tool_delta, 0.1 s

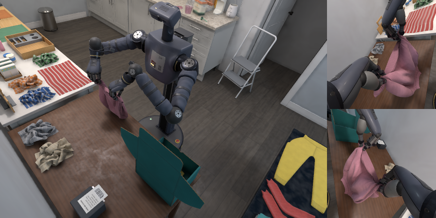R -318 783 976, 5 100 0, -4 0 -100, 0, tips 14 40 125, 21 53 126, 4 53 126, -12 47 121, -28 49 110. L -189 784 857, -1 100 5, 99 0 13, 0, tips 14 -38 124, 22 -53 126, 1 -51 125, -13 -47 122, -27 -49 109. Base. Camera 1057, 8 71 70, 99 -11 0

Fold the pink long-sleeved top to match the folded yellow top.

R491512515500500497500t506544474i497474487m501486493r500500500l500500500 L490490515500500503500t507459476i496527487m503511493l500500500 B500500500
